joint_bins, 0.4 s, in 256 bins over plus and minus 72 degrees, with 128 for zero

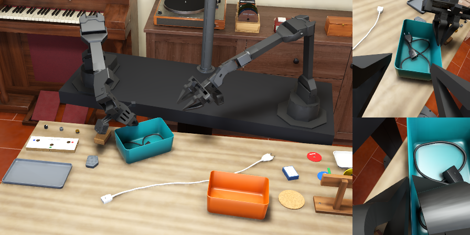R joints 28 30 86 35 79 55, 388 -166 89, -43 41 -80, 64 77 5, 6. L joints 58 10 106 152 -11 30, 363 15 192, 50 -64 -59, -79 -61 -1, 50. Camera 1724 316 1137, -79 -19 -58, -25 97 2

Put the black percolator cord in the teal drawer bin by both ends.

127 144 101 114 155 101 0 128 128 128 128 128 128 192
